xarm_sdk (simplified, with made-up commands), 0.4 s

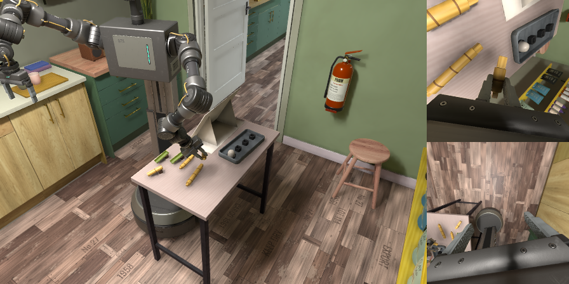R 578 -307 516, 0 0 -100, 0 -100 0, 110. L 292 398 122, -35 50 -79, -43 67 61, 23. Base. Camera 1464 804 1134, -77 -23 -60, -28 96 -1
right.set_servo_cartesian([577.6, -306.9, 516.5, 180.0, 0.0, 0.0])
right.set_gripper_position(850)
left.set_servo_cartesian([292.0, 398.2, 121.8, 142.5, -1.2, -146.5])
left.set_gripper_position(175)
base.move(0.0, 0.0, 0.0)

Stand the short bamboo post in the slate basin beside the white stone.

right.set_servo_cartesian([577.6, -306.8, 516.5, 180.0, 0.0, 0.0])
left.set_servo_cartesian([243.8, 405.3, 130.6, 136.3, 9.2, -133.2])
left.set_gripper_position(4)
base.move(-0.1, 0.0, 0.0)
